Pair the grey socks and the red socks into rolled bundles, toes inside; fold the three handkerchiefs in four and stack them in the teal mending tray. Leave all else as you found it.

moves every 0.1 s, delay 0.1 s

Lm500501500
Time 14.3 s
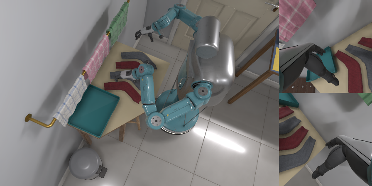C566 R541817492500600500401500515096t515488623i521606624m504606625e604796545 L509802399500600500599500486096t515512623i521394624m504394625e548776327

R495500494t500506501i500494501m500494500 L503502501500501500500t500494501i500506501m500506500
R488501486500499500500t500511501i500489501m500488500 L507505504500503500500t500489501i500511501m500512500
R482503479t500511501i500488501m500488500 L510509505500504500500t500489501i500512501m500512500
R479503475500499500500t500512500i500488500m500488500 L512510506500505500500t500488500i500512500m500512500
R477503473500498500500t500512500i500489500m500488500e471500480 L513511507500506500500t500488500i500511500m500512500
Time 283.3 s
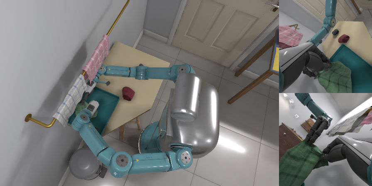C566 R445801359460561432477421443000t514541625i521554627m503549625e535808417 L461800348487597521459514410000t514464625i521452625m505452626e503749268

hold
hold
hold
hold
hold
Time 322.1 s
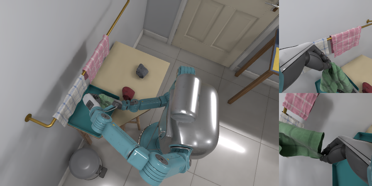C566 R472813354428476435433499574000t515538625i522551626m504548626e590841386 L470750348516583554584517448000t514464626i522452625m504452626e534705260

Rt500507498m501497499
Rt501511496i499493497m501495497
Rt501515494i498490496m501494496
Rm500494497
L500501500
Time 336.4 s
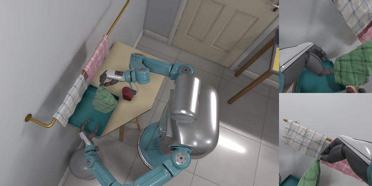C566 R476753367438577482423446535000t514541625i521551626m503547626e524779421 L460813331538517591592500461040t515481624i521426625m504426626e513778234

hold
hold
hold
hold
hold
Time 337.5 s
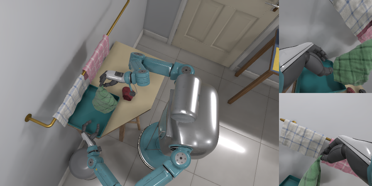C566 R476753366438577485425448541000t514541625i521551626m503547626e524775420 L463813330534517593594500466035t515478624i521428625m504428625e516779231

R498500499495510498500e506450510 L515498495500494500500t500499500i500501500m501500500
R498499498495511498500e507452505 L515497496500493500500t500502500i500499500
R499499498495512498500t502513496e507455498 L516497497501493500500m500499500
R499500498495513498500e507457492 L517498498501492500500
R498500497495513498500e508460488 L517498499501492500500
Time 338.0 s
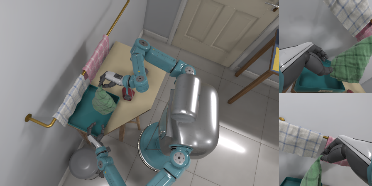C566 R475753366437577491434453559000t514541625i521551626m503547626e527750424 L470812328523517596597500477034t515477624i521429625m505428625e525784222

R498499497495513498500e507465484 L517497500500492500500
R498499497494513498500e507470484 L517497502500492500500
R499499497494514498500e507472481 L517496503501491500500
R499500497495514498500e506476479 L516497503501491500500
R498500497495514498500e506479479 L515497503501491500500
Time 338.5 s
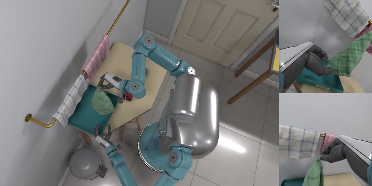C566 R474753365439579499450462578000t514541625i521551626m503547626e530732416 L479810328508516598600500492035t515478624i521428625m504428625e540803219

R498500497494514498500e506482479 L515497505501491500500
R498499497494514498500e505485479 L515497508501491500500
R498499497495514498500e504488479 L514496509501491501500
R498499497495514498500e504490480 L513497510501491501500
R498500497495513498500e504491480 L512498511501492500500
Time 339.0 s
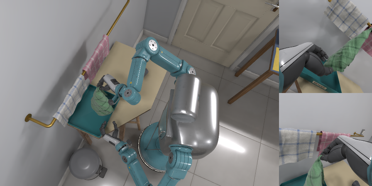C566 R473753364442581506471472591000t515541625i521551626m504546625e533723405 L486809331492515598600501508035t515478624i521428625m504428625e554821228

R498500498495512498500e504492481 L512497512500492500500
R498499498495512499500e504493482 L511497512500493500500
R498500498495512499500e504495483 L510498513501493500500
R498500498496511499500e503496483 L509498513501493500500
R498500498496509499500e503498484 L508498513500494500500e511514527
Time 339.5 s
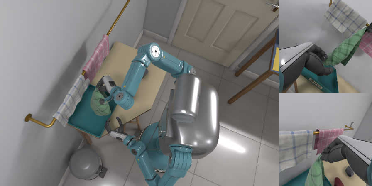C566 R472752363446583512492481598000t515541625i521551626m504546625e534719395 L492807336478514596597501523035t515478624i521428625m504428625e564833242

R498499498496509499500 L507497512500495500500e509510524
R498500498497508499500e502499486 L506498511500495500500e509509523
R499500499498507499500 L505498509500496500500
L504499505500498500500
R500500500499501500500
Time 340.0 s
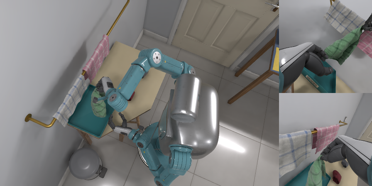C566 R472752362450585515508487599000t515541625i521551626m504546625e535719388 L495806342468514594595500532035t515478624i521428625m504428625e570839255

L500500501
hold
hold
hold
hold
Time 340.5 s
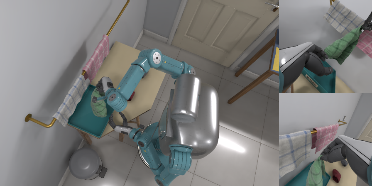C566 R472752362450585514508488599000t515541625i521551626m504546625e535719388 L495806343468514594595500533035t515478624i521428625m504428625e570839256

hold
hold
hold
hold
hold
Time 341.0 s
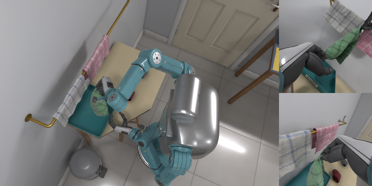C566 R472752362450585515508488599000t515541625i521551626m504546625e535719388 L495806343468514594595500533035t515478624i521428625m504428625e570839256

hold
hold
hold
hold
hold
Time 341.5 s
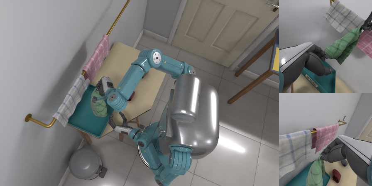C566 R472752362450585514508488599000t515541625i521551626m504546625e535719388 L495806343468514594595500533035t515478624i521428625m504428625e570839256

hold
hold
hold
L499500505501498500500t500495500i500504500m500504500
L498500510501496500500
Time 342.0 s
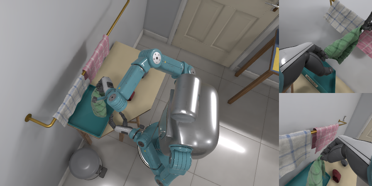C566 R472752362450585515508488599000t515541625i521551626m504546625e535719388 L495806343468514594595500533035t515478624i521428625m504428625e570839256

R500500500 L497499514500494500500t500499500i499500500m500499500e501505525
L496499516500493500500t500496500i500502500m500501500e495503522
L495499517501493501500t500499500m500502500e493502522
L494499517501493501500t500498500m500501500e492502522
L493498518501493500500t500494499i500505499m500503500e489501522
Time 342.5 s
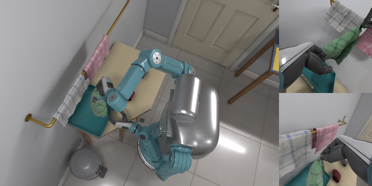C566 R472752362450585515508488599000t515541625i521551626m504546625e535719388 L493806349458513590591500542027t515473624i521432625m504431625e570841267

L492498518501494500500t500501500i500501500m500501500e486499521
L491499518501494500500i500499500e484498519
L490499517501494501500e483497517
L488499517500496501500e485497518
L487499516500497500500e489497518
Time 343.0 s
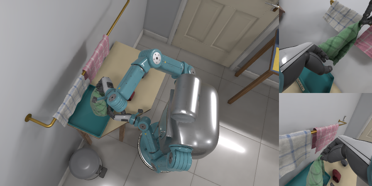C566 R472752362450585515508488599000t515541625i521551626m504546625e535719388 L489805359448511585585500553025t515473624i521433625m504433625e563841278

L487499514e489496516
R500500500 L487499513e484495509
L487500511e479494503
L489500509e482495502
L493500505
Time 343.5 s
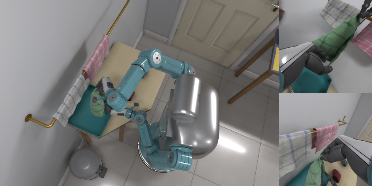C566 R472753362450585515508488599000t515541625i521551626m504546625e535719388 L482804366445510583584500555026t515474624i521432625m504433625e555838285

hold
hold
hold
hold
hold
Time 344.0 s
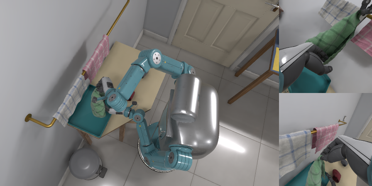C566 R472753362450585515508488599000t515541625i521551626m504546625e535719388 L480804368446511583584500555026t515474624i521432625m504433625e553838285

hold
hold
hold
hold
hold
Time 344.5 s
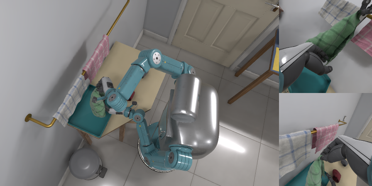C566 R472753362450585515508488599000t515541625i521551626m504546625e535719388 L480804368446511583584500555026t515474624i521432625m504433625e553838285

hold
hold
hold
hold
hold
